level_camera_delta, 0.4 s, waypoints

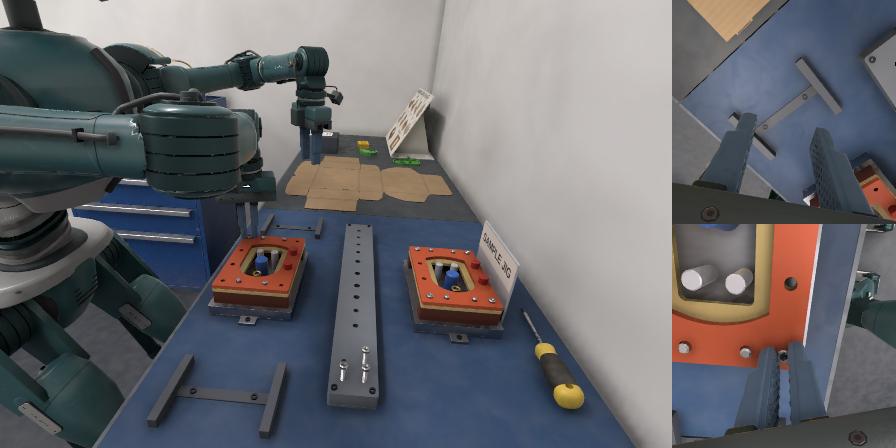R -163 331 639, 0 100 1, -97 0 -24, 9. L -53 225 841, 0 100 0, 54 0 -84, 42. Base. Camera 1202, 2 43 90, 100 -4 0

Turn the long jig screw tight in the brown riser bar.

R500500499499602500491 L500500500 B500500500
